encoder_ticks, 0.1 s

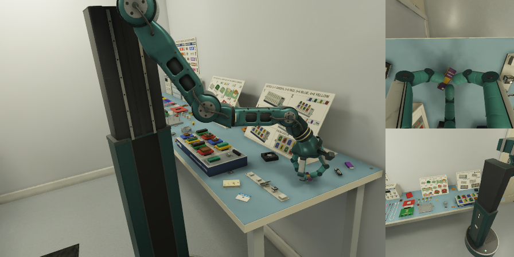R joints -59 22 62 -9 -45 -165, 344 409 19, 0 0 -100, -67 -75 0, 17, tips 0 -21 137, 13 8 136, -13 8 136. Torso joints 833. Base. Camera 810 -309 509, -81 49 -32, 54 83 -11
1382,2297,2751,1941,1542,167,17,0,-21,137,13,8,136,-13,8,136,833,0,0,2048

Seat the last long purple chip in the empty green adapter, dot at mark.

1342,2273,2879,1908,1404,223,3,0,-18,135,12,6,135,-11,7,134,833,0,0,2048
